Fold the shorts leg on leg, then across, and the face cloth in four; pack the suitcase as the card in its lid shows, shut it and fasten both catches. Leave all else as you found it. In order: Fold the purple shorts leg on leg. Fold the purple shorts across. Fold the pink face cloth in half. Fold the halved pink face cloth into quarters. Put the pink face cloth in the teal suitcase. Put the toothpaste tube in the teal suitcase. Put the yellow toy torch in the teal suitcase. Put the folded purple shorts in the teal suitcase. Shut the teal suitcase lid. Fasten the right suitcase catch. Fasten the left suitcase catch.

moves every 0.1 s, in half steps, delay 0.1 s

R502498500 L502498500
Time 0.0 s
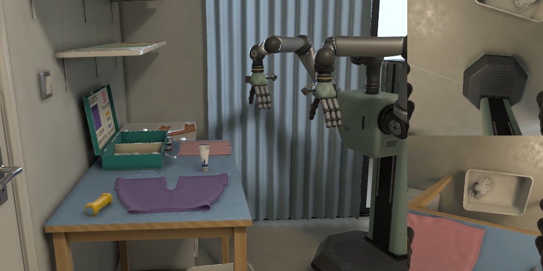C514 R563586744500600500531500405126t500425645i523574647m500574647r477574647e625523788 L614587650500600501469499595126t500576645i523426647m500426647r477426647e688521632

R502498500500500502500 L502498500500490500500
R500496500 L500496500500476502500
R498492500497500504500e508494497 L500494498499468504500e507496507
R496492499497500506500e512492498 L500492498499464504500
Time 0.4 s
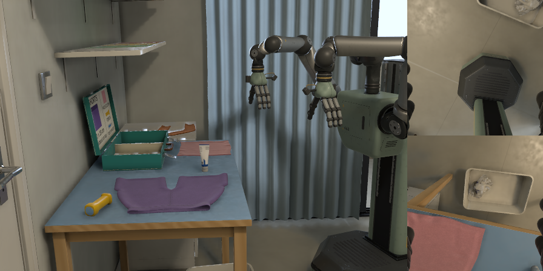C514 R563586744499600500531500405126t500425645i523574647m500574647r477574647e625523788 L613587650499600501458499591126t500576645i523426647m500426647r477426647e688521631

R498490500499500506500e508496499 L502492498499464504500
R496490499499502506500e502498502 L500492498499464504500
R496490497497502506500 L500494498500464502500
R496490499497500506500 L500494498500464502500
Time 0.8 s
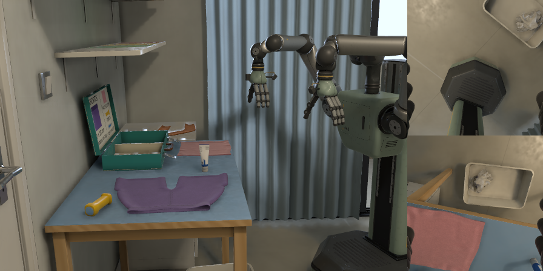C514 R561584743494600499530500405126t500425645i523574647m500574647r477574647e627521789 L613586649497600500435498576126t500576645i523426647m500426647r477426647e689521631

R496490499499500506500 L500492500499464504500e502500502
R496488497499500508500 L500492500501464504500e509494509
R496488497497500508500 L500492498501464504500e507494509
R494488499497502508500 L500492498501464504500
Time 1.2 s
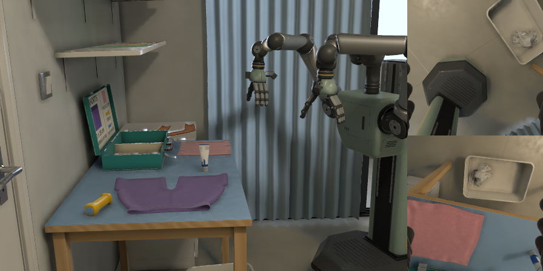C514 R560582743490599497530501405126t500425645i523574647m500574647r477574647e628521790 L613584648495600499417496555126t500576645i523426647m500426647r477426647e690521632

R492488499497502508500 L500494498502464502500
R492488497497500508500 L500494498502464502500
R494488497497500508500 L500494498501466504500
R496488497499500508500 L500492498501466504500e502500502
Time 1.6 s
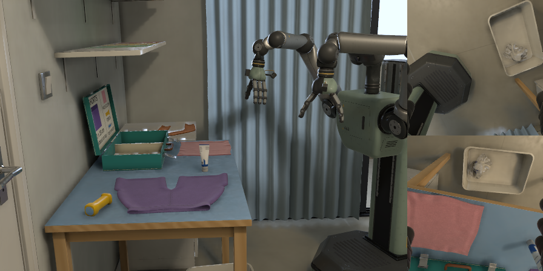C514 R558579742484599495529500404126t500425645i523574647m500574647r477574647e629521793 L612583648493600499404493528126t500576645i523426647m500426647r477426647e691521631

R494486499499500508500 L500492498501464504500e507494511
R492486499497502508500 L500492498501464504500e505494509
R492486499497502508500 L500494498501464504500
R492486497497500510500 L500494500501464504500
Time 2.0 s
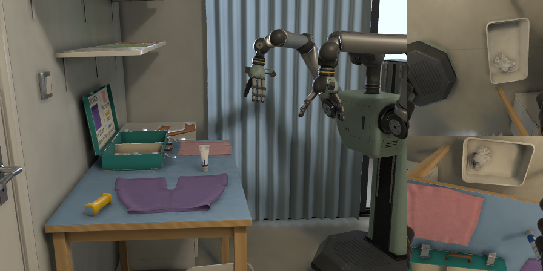C514 R556577742479598494528500404126t500425645i523574647m500574647r477574647e629521794 L612582647491600498400491504126t500576645i523426647m500426647r477426647e692520632

R494486497497500510500 L500494498502464502500
R494486497497500510500 L500492498503466504500
R492486497497502510500 L500492500503466504500e502500500
R492486497497502510500 L500494498503464504500e507494509
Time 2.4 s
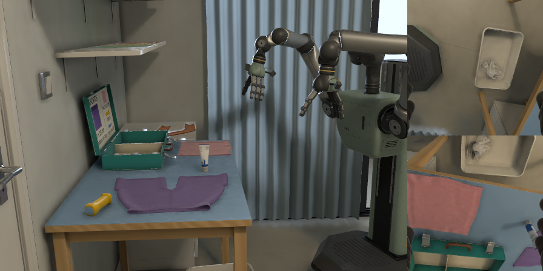C514 R554574741472596492528500404126t500425645i523574647m500574647r477574647e630521796 L611580647489599497403488477126t500576645i523426647m500426647r477426647e692521631

R494486499499500508500 L500492498503464504500
R494486499499500508500 L502492498503466504500
R492486497497502510500 L500494498503466504500
R492486497497502510500 L498494498503464504500
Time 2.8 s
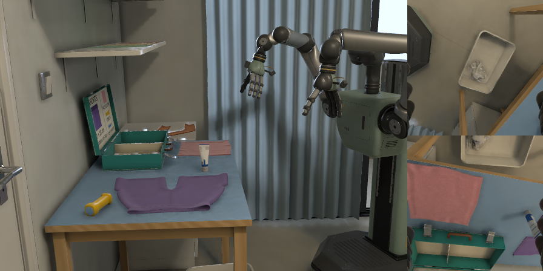C514 R552571740466594491527501404126t500425645i523574647m500574647r477574647e631521797 L611579646487599496413487452126t500576645i523426647m500426647r477426647e693521631

R492486497497500510500 L500492498503464504500e498500502
R494486497497500508500 L500492498503466504500e500498502
R494486499497500508500 L500492500503466504500e501498504
R492486499497500510500 L500494498505464505500e505496509
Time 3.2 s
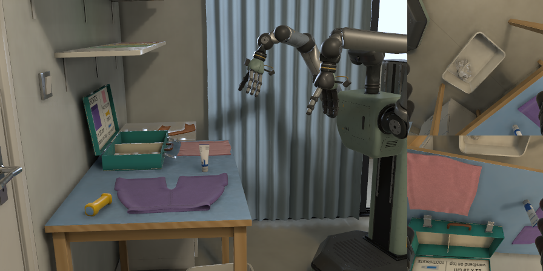C514 R550568739460591489527500404126t500425645i523574647m500574647r477574647e631521799 L610578646485599495430486430126t500576645i523426647m500426647r477426647e693521630

R492486497499502510500 L500494498505464505500
R494486497499502508500 L502492498503466504500
R494486497497500508500e491504507 L500494498505464505500
R494488497497500508500e488508511 L500494498505464505500
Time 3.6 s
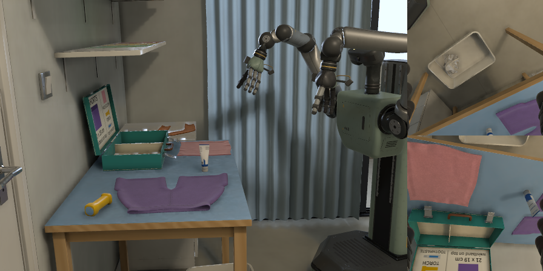C514 R548566739454588488526501403126t500425645i523574647m500574647r477574647e632521799 L610577645483598494452487414126t500576645i523426647m500426647r477426647e694521631

R492488499497502508500e491506507 L500494498505464505500
R494488499497502508500 L500492498505466505500
R496488499499500508500 L500492498505466505500e501496506
R496488497499500508500 L500494500505464505500e508492513
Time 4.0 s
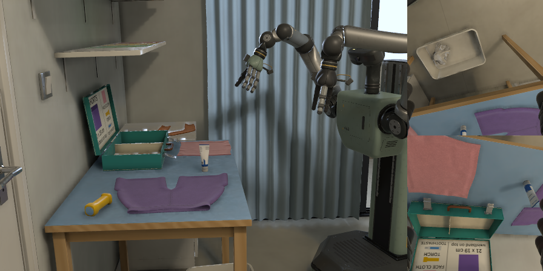C514 R546563738449585487525500403126t500425645i523574647m500574647r477574647e631522802 L609576644481598494477490403126t500576645i523426647m500426647r477426647e694521630

R494488497497500508500 L500494500505466505500
R494490497497500506500 L500492498505466505500
R496492497499500506500e487508504 L500492498505466507500
R496492497499500506500e485510506 L500494498507464507500
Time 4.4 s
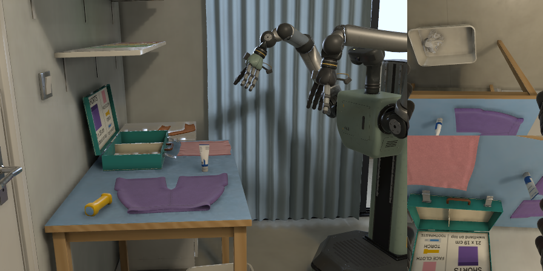C514 R544561738445582486525500403126t500425645i523574647m500574647r477574647e631522802 L609574644480598493504493400126t500576645i523426647m500426647r477426647e695520631

R496490499497502506500e489506505 L500494498507464505500
R496490499497502506500 L500492498507466505500
R498492500499500506500 L500492498507466505500e500500502
R498494500499500504500 L500492498507464505500e501498504
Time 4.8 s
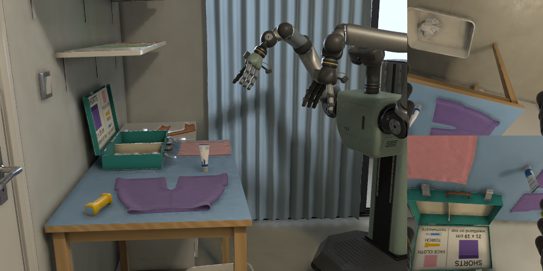C514 R543560737442580485524500403126t500425645i523574647m500574647r477574647e629523804 L609573643478597493530500405126t500576645i523426647m500426647r477426647e695521629

R500494500 L502494498503474504500e500498502
R500496500500500502500 L502496500502488502500
hold
hold
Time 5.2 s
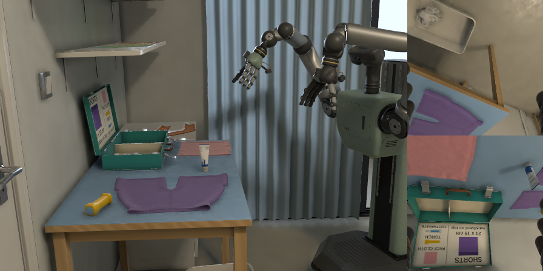C514 R542559737440579485524500403126t500425645i523574647m500574647r477574647e629523804 L608572643477597492544503410126t500576645i523426647m500426647r477426647e695521630

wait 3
R506498503 L504498501
hold
hold
R502498500
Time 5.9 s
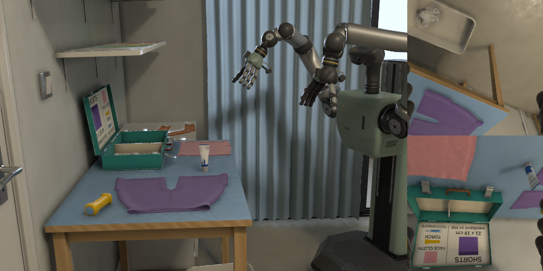C514 R543559737440579485524500403126t500425645i523574647m500574647r477574647e629523804 L609572643477597492544503410126t500576645i523426647m500426647r477426647e695521630

hold
L502498502500498500500
L502498502502492500500
L502498500504486499500e494496513
L502500500504480497500
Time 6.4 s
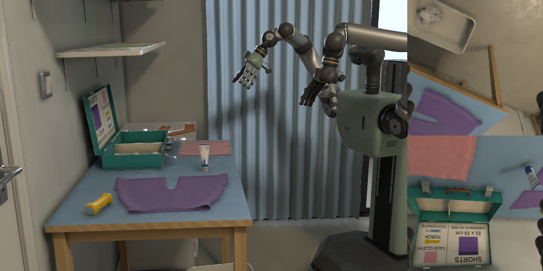C514 R543559737440579485524500403126t500425645i523574647m500574647r477574647e629523804 L609572643477597492546504412126t500576645i523426647m500426647r477426647e695521630

L502498500505476495500e489492521
L502498500507474495500e489490521
L502498500509472495500e489492523
L502498500509470495500
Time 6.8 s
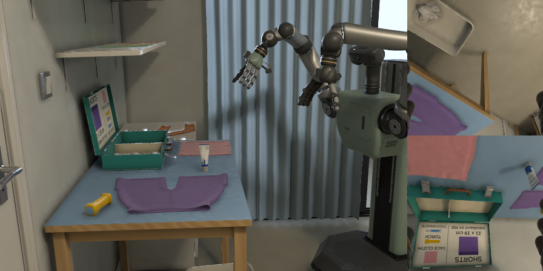C514 R543559737440579485524500403126t500425645i523574647m500574647r477574647e629523804 L609572643482598493561505421126t500576645i523426647m500426647r477426647e694519634

L500498500509468495500e485492522
L500500500509468495500
L502498500507466495500e485494522
R502498500 L502500498509466493500e484494526
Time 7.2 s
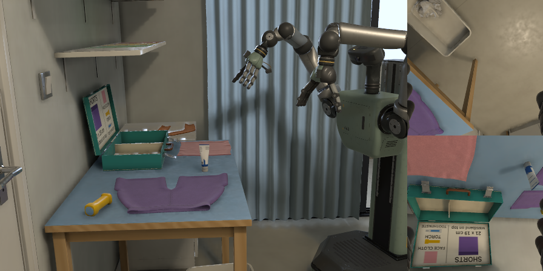C514 R543559737440579485524500403126t500425645i523574647m500574647r477574647e629523804 L609572643488599496580507441126t500576645i523426647m500426647r477426647e690517640

L502498500509466493500
L502498500509466495500
L502500498509466495500
L502500498509466495500
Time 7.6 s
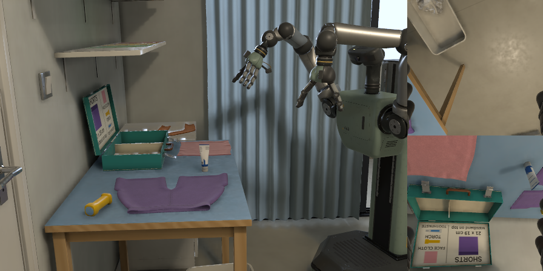C514 R543559737440579485524500403126t500425645i523574647m500574647r477574647e629523804 L608572643493600500592506461126t500576645i523426647m500426647r477426647e688517643

L502500500509468495500
L504502503508472497500
L504502503504484499500
L502500500
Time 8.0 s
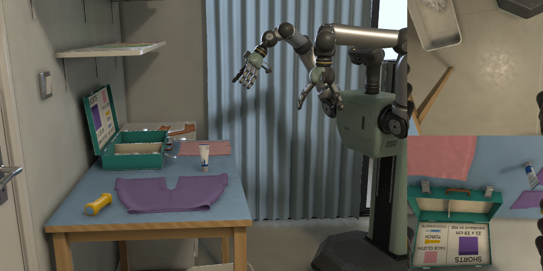C514 R542559737440579485524500403126t500425645i523574647m500574647r477574647e629523804 L609573643496600505599505485126t500576645i523426647m500426647r477426647e686517644

hold
L502498500500500500500
hold
hold
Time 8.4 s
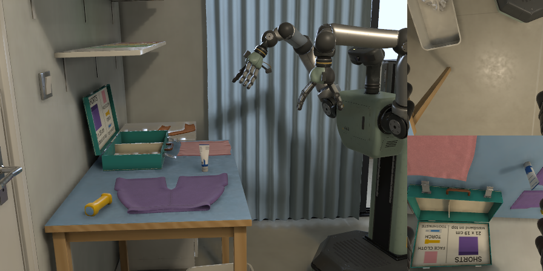C514 R543559737440579485524500403126t500425645i523574647m500574647r477574647e629523804 L608573643496600505599504486126t500576645i523426647m500426647r477426647e686517644

B502504499
B505509497
B508516495
B511522493
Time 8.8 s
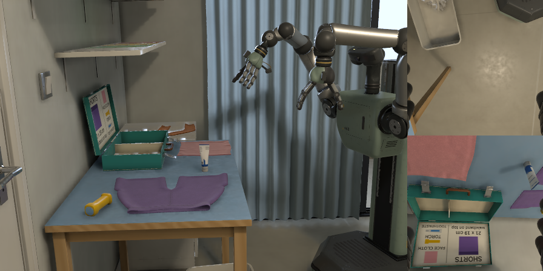C514 R542559736440579485524500403126t500425645i523574647m500574647r477574647e629523801 L608572642496600505599504485126t500576645i523426647m500426647r477426647e685517640

B515528491
B518534489
B521538488
B523543486
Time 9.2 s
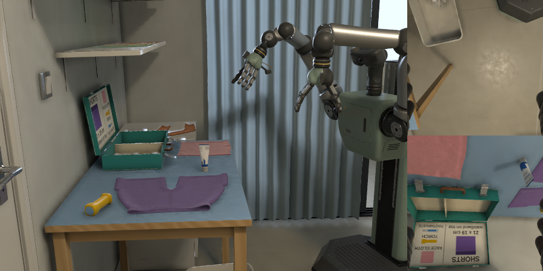C514 R540559727440579487521500402126t500425645i523574647m500574647r477574647e629523791 L603572631496600505598504483126t500576645i523426647m500426647r477426647e681517630

B526548485
B528552484
B530555483
B531559481
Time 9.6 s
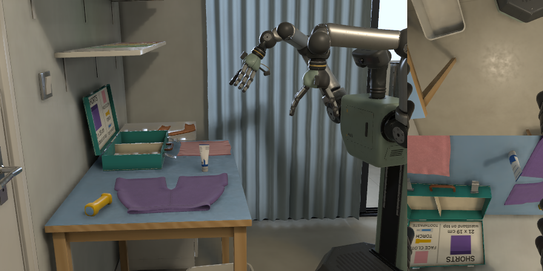C514 R535559710439579490516500401126t500425645i523574647m500574647r477574647e627523766 L593573611497600505597504478126t500576645i523426647m500426647r477426647e669517602

B533561480
B534562480
B534563480
B535565479
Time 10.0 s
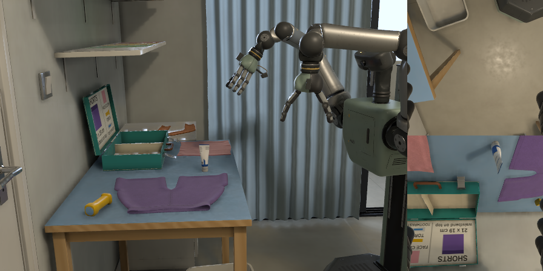C514 R530559693439579493511500401126t500425645i523574647m500574647r477574647e624523748 L583573591497600506596504473126t500576645i523426647m500426647r477426647e659517582

B535565479
B534564480
L502500500 B533562480
B533560480
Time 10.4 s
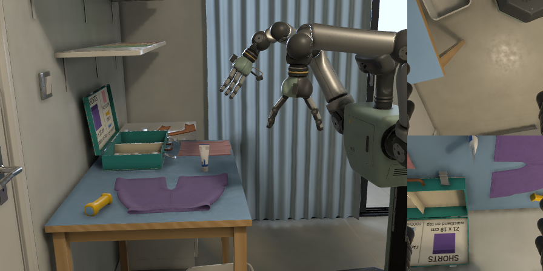C514 R521559672438579497505500400126t500425645i523574647m500574647r477574647e620523721 L568573567497600506594504467126t500576645i523426647m500426647r477426647e644517553

B531556482
B530555483
B527550484
B525546485
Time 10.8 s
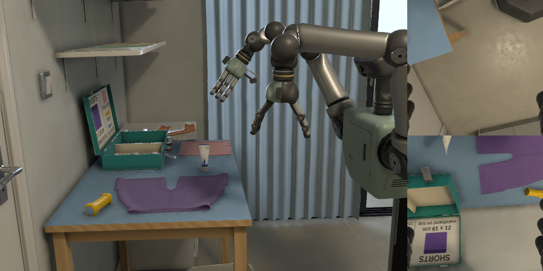C514 R513559654438579501499500400126t500425645i523574647m500574647r477574647e614523698 L553573547498600506592504462126t500576645i523426647m500426647r477426647e629517529

B523543486
B520538488
B516531490
B514526492
